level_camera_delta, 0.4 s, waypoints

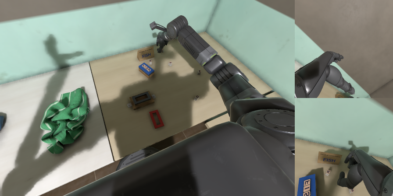R 67 476 639, -23 97 -1, -6 0 100, 18, tips 17 24 107, 17 70 108, 6 44 74, -10 40 66, -22 39 59. L -400 104 189, 69 -8 72, 72 11 -68, 96, tips 15 12 123, 21 -106 124, 4 -106 125, -13 -107 122, -28 -104 102. Base. Head -23 57. Camera 1385, 1 86 52, 100 -1 0

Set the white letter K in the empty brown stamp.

R467566488503489473499t500500500i500500500m500500499r500500500l500500500 L499500500500500500500 B500500500
